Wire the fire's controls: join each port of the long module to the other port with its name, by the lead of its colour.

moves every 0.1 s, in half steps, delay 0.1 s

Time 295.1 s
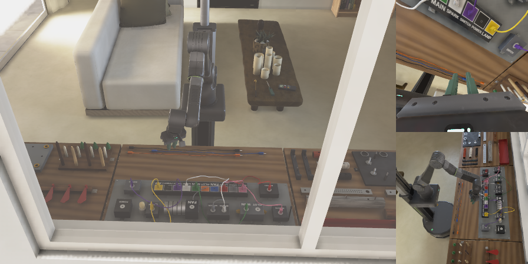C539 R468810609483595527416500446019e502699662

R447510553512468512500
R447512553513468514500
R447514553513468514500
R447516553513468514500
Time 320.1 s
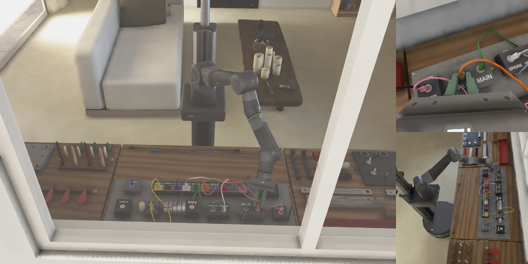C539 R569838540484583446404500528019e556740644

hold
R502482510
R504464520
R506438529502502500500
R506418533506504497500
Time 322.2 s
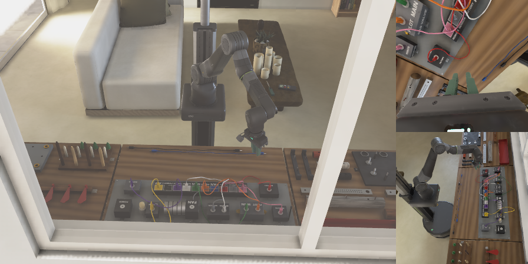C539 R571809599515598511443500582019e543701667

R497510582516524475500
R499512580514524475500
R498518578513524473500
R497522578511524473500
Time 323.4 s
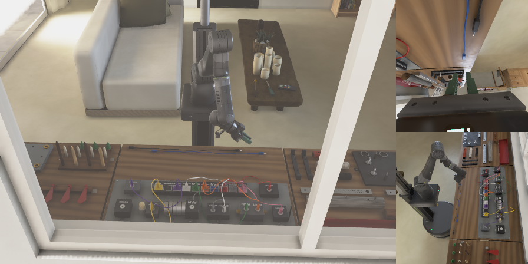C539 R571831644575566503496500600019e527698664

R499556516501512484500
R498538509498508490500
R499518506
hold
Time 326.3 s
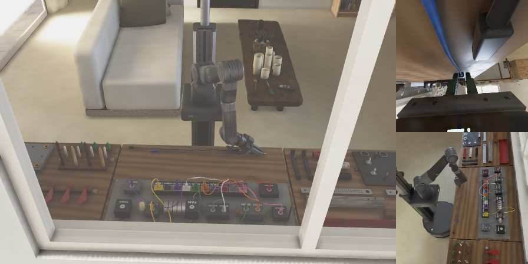C539 R588853647582557498502500600011e539725645

hold
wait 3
R498486500501498504500
R498468498501496506500
R495442497498492513500
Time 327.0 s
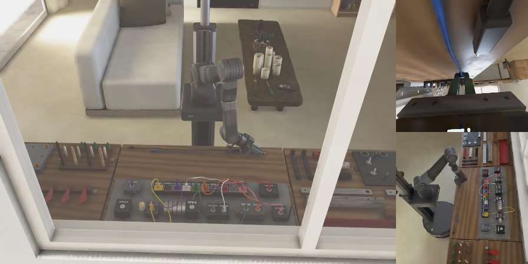C539 R588851646581558499501500600011e539724646

R491424494499488518500
R486418488499484525500
R480418481497480529500
R475422474496480531500
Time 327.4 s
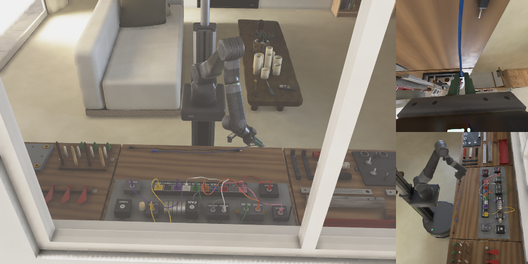C539 R586835644571570507491500600011e539705661

R470428469494480532500
R462434462494480532500
R457440455494480532500
R452448450491480530500
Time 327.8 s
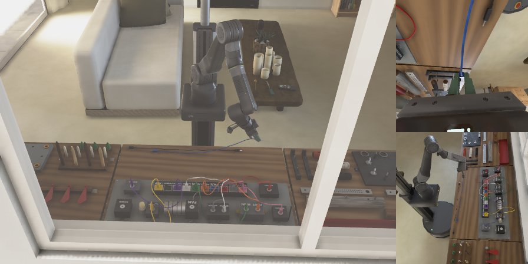C539 R579820637552585513476500597011e538692677

R449456447490478530500
R445464445490478530500
R442472444489480529500
R440478442487480529500
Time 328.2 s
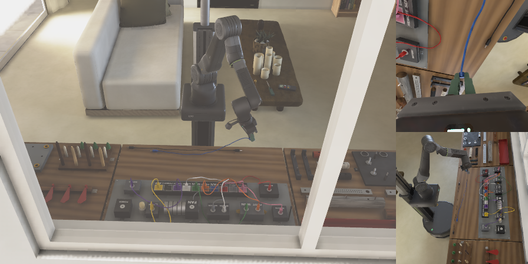C539 R568811625530595513461500592011e536689681

R440482440485480529500
R440488440485480527500
R440492440485480527500
R440496440482480526500
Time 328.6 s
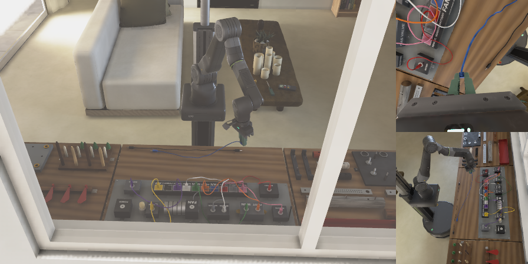C539 R555808611508600505447500585011e536690679

R440498440481478526500
R440502440481478526500
R440508440480480524500
R440516440480480522500
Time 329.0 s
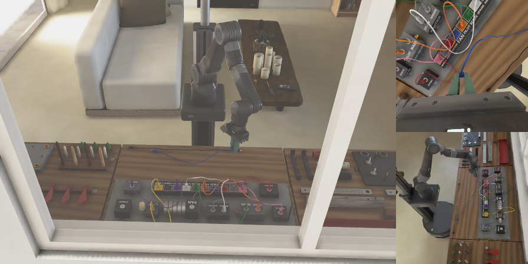C539 R543808597490599491434500576011e536692675

R440522442478480523500
R443532446476480523500
R448540449475478521500
R453552454475478519500
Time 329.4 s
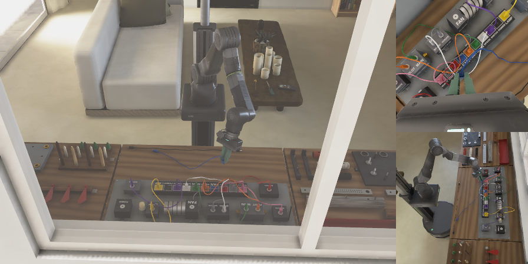C539 R531813584476593473424500565011e535696669

R460564463475480517500
R470576473480484514500
R481580483485488509500
R488566492491492504500
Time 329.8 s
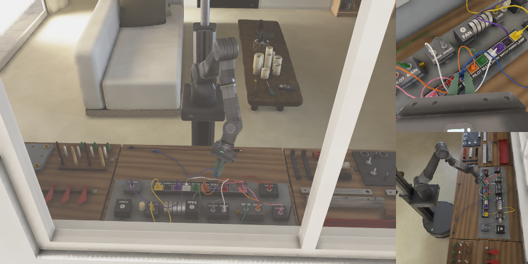C539 R523828576470584455416499554011e533705659

R494546501
R496522503
hold
R498500502500500500500
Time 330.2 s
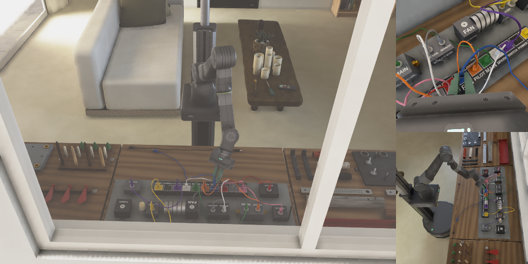C539 R522836575471583452415500552011e530711652

hold
R500502502
R500512502
R498522502
R498526502
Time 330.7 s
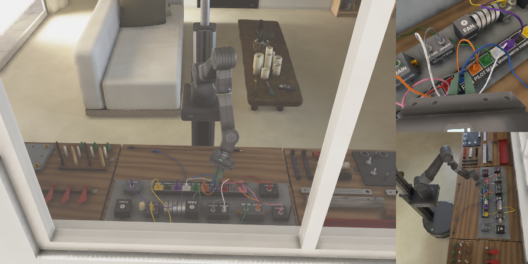C539 R522838576471583452415500552011e530712651

R498522502
R498516502
R498516502500500500500
hold
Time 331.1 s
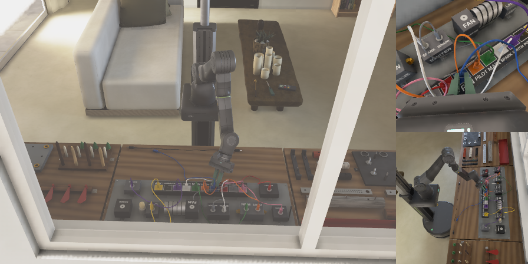C539 R522842576470582451415500552011e530715649

hold
hold
R498514500
R498524498
R495528497504500497500
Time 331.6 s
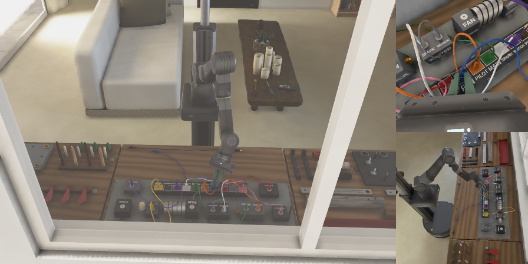C539 R522843576470582451415500552011e530717648

R495530497
R495532497
hold
hold
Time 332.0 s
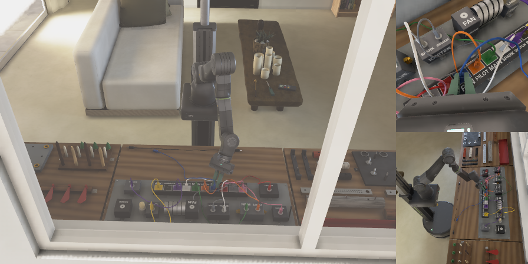C539 R522844575470582451415500552011e530718647

R498514498
R498500502502500500500
R498498502
R498496502
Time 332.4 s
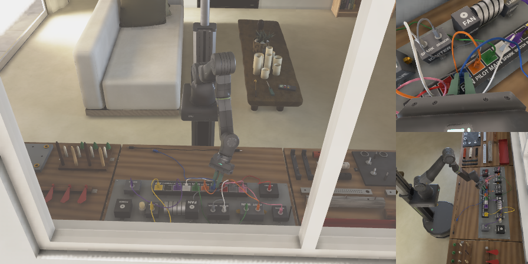C539 R522844575470582451415500552011e530717648

hold
hold
R498496502500500500510
R498496502500500500508
hold
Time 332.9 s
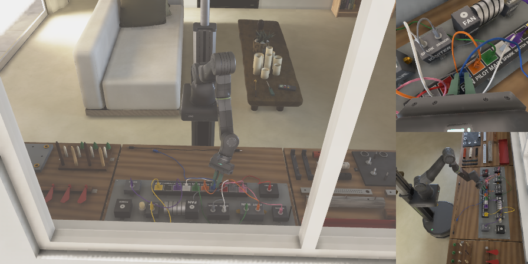C539 R522844575471583452415500552011e530717648

hold
hold
hold
hold
hold
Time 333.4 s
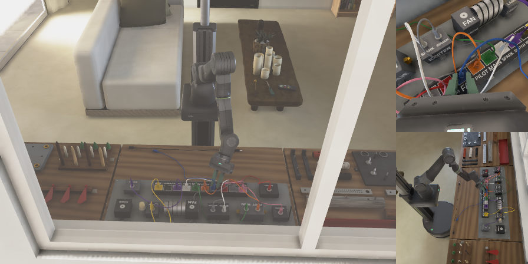C539 R522843576470582452415500552019e530717648

R504484509500500500503
R509466517500500500505
R513440524502496500500
R513422528504494497500
R513416524509488494500
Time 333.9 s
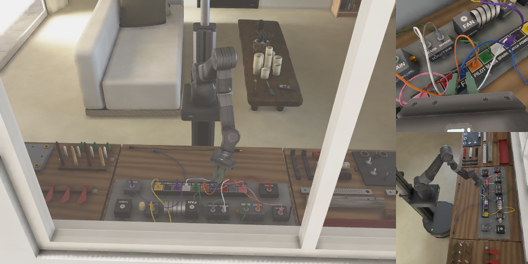C539 R524836578471583452414500551020e531710653

R505422517515480493500
R498432513519476492500
R494442513521474492500
R486450521523472494500
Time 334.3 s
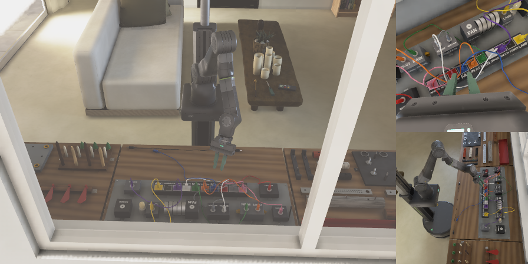C539 R525819582481588457408500539024e530698666

R473458530523470494500
R462468538523470494500
R457476543526470495500
R456484545526470497500
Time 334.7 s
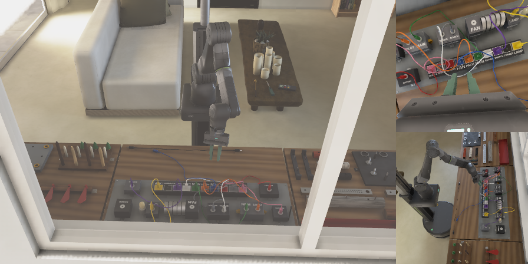C539 R520810588494595470402500518024e524691673

R454490545524470499500
R452496548525470501500
R452498548525470501500
R452498548525472503500
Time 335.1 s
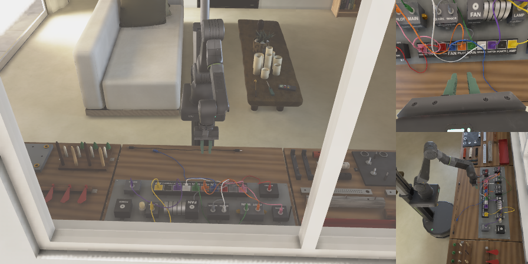C539 R510808598500599488400500495024e517689675

R452500548525472503500
R454502547523470506500
R454504547524470508500
R454506547522472510500
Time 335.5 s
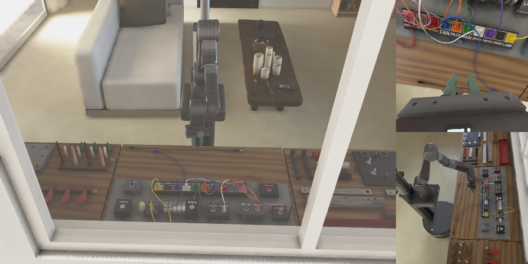C539 R500808607499600506404500473024e513689674

R454506545522472510500
R454506547522472510500
R454508547521472512500
R454510545521470512500
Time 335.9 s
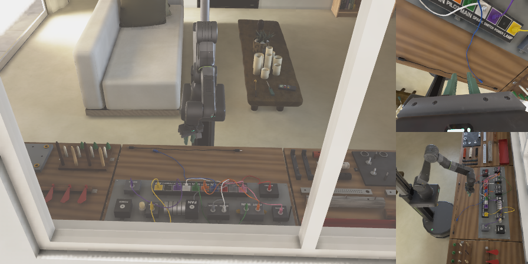C539 R489809617489597522412500453024e511691672

R454512545521470514500
R456516545519472517500
R458516545517472517500
R458520545516470517500
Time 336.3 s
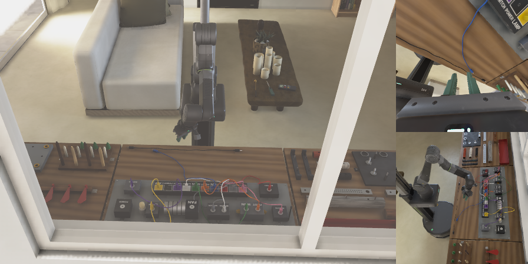C539 R479812627472591532425500434024e510692670

R457524543516470517500
R459528542516470517500
R461532540514472520500
R464536537512472522500
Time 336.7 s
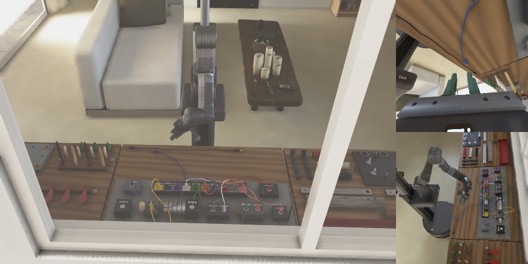C539 R470818636454582534441500419024e510695667

R466542535510470522500
R471548530510470522500
R475552527508472521500
R481558520506472519500
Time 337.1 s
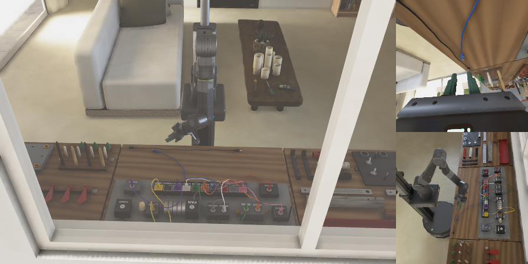C539 R462827644434569528461500408024e511702658

R487560515506474519500
R494552509505482513500
R497536507501490508500
R499518504
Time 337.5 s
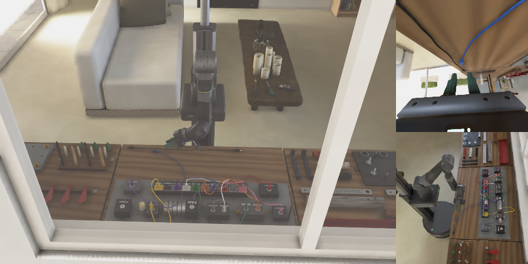C539 R459840647421558518478501403024e510716646

R498506502
hold
hold
R487504505500504500500
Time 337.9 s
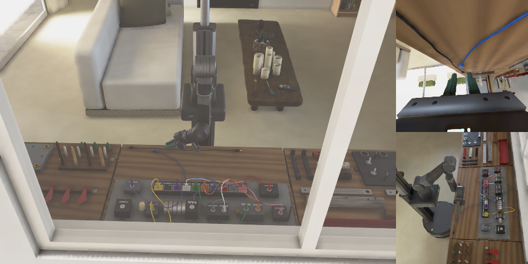C539 R459843647420557517479500402024e509719644

R471510510500508500497
R456516513500512500500
R450520514500516500500
R450522516500516500500
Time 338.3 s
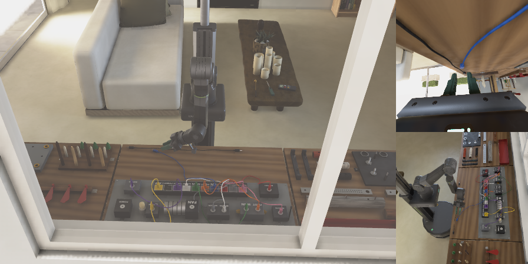C539 R453845648421557521474500403021e503721643

R458522512500512500500
R475526509500508500500
R491526504
R498518502
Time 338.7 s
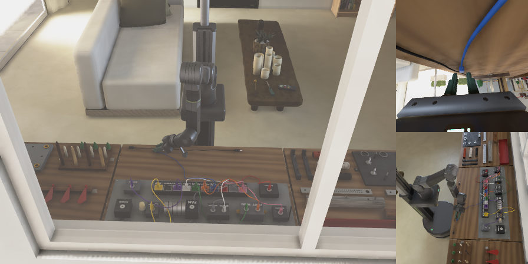C539 R444850651424557529465500406021e494727641

R500510502
hold
hold
hold
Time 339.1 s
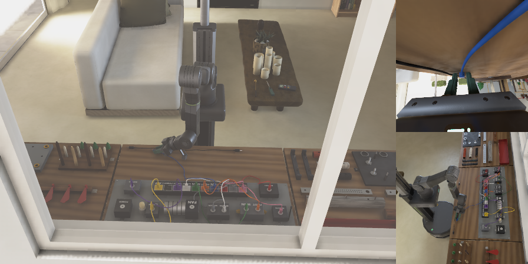C539 R444853651423557529464500407021e493729639

R502500502500500500479
hold
hold
hold
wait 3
